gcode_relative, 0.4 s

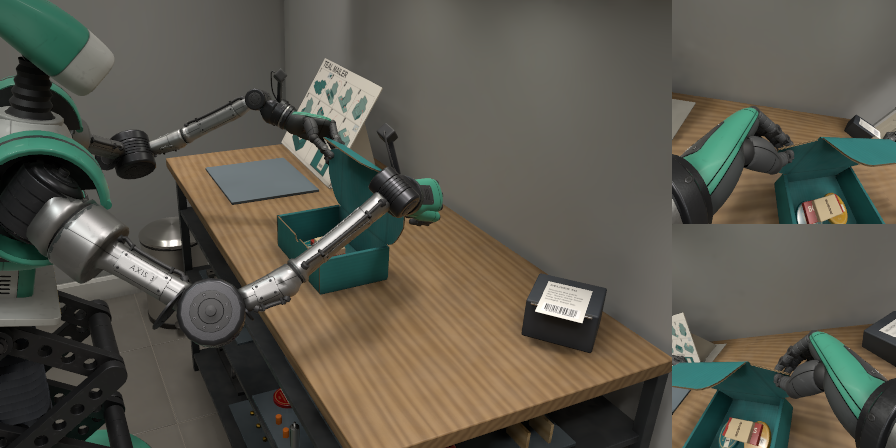R 692 -204 970, 6 83 -55, 100 -8 -1, 0, tips 15 37 124, 21 52 125, 4 53 125, -13 52 122, -28 51 110. L 690 107 966, 8 -83 -54, -99 -11 1, 0, tips 15 -37 124, 22 -50 126, 4 -52 125, -13 -51 123, -28 -50 110. Base. Camera 91 -1202 1452, 38 82 -42, 91 -42 1

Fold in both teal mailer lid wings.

T1 G91 G1 X0.0 Y0.0 Z0.0 A0.0 B0.0 C0.0 S0.0
T1 M100 (thumb) 0.0 4.1 -1.1
T1 M100 (index) -1.0 -2.4 -0.2
T1 M100 (middle) 0.0 -1.1 -0.1
T1 M100 (ring) -0.4 -0.4 -1.1
T2 M100 (middle) 0.0 1.3 -0.6
T2 M100 (ring) -0.5 -1.0 0.5
